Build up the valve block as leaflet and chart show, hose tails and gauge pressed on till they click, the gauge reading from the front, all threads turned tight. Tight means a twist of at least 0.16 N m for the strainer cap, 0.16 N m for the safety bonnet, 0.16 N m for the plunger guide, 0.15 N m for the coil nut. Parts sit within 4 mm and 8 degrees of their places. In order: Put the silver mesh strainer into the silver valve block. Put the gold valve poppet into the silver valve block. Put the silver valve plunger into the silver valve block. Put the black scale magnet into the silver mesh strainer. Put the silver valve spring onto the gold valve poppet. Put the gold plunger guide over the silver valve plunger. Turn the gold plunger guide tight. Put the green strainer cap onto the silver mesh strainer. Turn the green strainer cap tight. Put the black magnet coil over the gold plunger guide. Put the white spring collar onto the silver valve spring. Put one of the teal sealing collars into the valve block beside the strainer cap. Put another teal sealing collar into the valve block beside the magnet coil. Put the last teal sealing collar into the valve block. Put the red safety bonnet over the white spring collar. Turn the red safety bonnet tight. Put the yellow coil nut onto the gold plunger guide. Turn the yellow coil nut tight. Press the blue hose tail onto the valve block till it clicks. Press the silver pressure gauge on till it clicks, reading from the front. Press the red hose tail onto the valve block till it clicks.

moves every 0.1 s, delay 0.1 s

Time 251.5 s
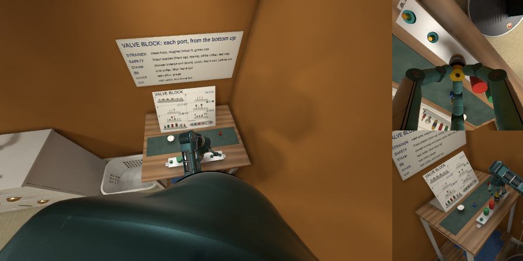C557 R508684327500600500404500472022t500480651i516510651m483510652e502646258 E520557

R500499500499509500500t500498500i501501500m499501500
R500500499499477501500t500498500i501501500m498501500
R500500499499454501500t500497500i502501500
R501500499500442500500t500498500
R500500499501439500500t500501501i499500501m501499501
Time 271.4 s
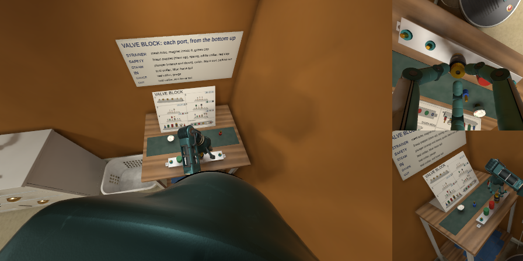C557 R508681327500600500400500491030t500476652i520512652m480512652e501645264 E520557

R493492506500491500500t500504500i497498500m503498500
R486497513500487500500t500501499
R476499523500478500500t500505498i494496497m506496497
R467500532500469500500t500499500i501500500m499500500
R461504537500463501500t500502500i496498499m503498499
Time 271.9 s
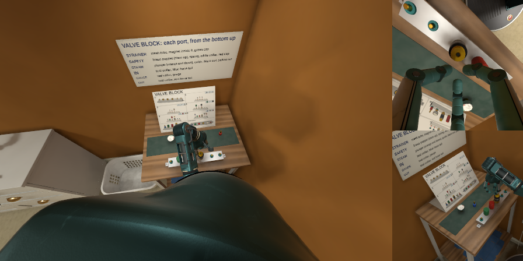C557 R501678335500600500406500465019t500482651i515509651m485509651e499644267 E520557

R460510538500461501500t500505498i493496497m507496497
R462521535500463501500t500509496i489493494m511494494
R467531531501468500500t500498502i503502502m497502502
R477530521501478501500
R487521512501488501500
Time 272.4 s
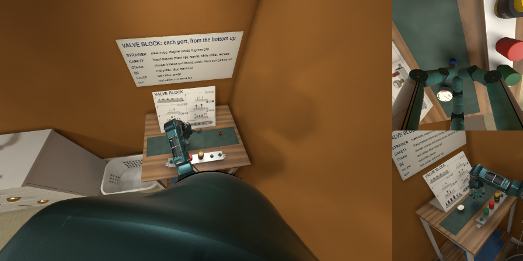C557 R483688352501600499444500417010t500485651i511506650m489506649e494640276 E520557

R495510505501495501500
hold
hold
R501502500
R500505500
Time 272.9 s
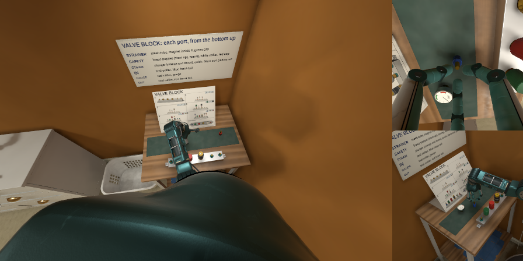C557 R481692354500600499450500413021t500481653i516509652m484509652e493640277 E520557

R500511500
R500515500
R500518500
R500517500t500504500i498499500m502499500
R500512500t500506500i496498500m504498500
